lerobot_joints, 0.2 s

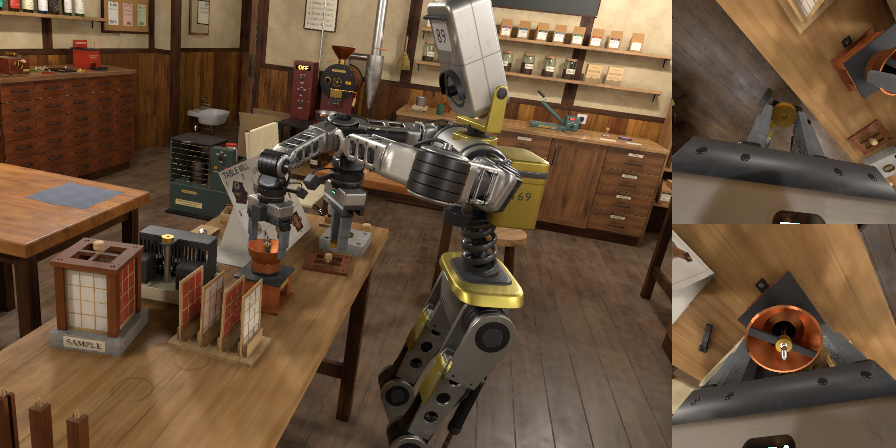R joints 91 -1 -102 61 -83 79 13, 505 40 146, 0 1 -100, -73 68 0, 95. L joints 112 56 -104 127 -78 87 -92, 344 199 243, 0 0 -100, 34 -94 0, 32. Torso joints 449. Base. Camera 422 1306 663, -6 -94 -33, -99 2 11
{"right_j1.pos": 90.9, "right_j2.pos": -0.6, "right_j3.pos": -102.2, "right_j4.pos": 60.8, "right_j5.pos": -83.2, "right_j6.pos": 79.4, "right_j7.pos": 13.4, "right_grip.pos": 86, "left_j1.pos": 111.6, "left_j2.pos": 56.3, "left_j3.pos": -103.9, "left_j4.pos": 126.7, "left_j5.pos": -78.1, "left_j6.pos": 86.5, "left_j7.pos": -91.6, "left_grip.pos": 29, "t1.pos": 449.3, "forward.pos": 0.0, "left.pos": 0.0, "turn_left.pos": 0.0}

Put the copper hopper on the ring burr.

{"right_j1.pos": 91.1, "right_j2.pos": -0.4, "right_j3.pos": -102.9, "right_j4.pos": 60.9, "right_j5.pos": -82.5, "right_j6.pos": 79.0, "right_j7.pos": 43.7, "right_grip.pos": 81, "left_j1.pos": 111.7, "left_j2.pos": 56.2, "left_j3.pos": -103.8, "left_j4.pos": 126.6, "left_j5.pos": -78.1, "left_j6.pos": 86.6, "left_j7.pos": -91.6, "left_grip.pos": 20, "t1.pos": 449.2, "forward.pos": 0.0, "left.pos": 0.0, "turn_left.pos": 0.0}
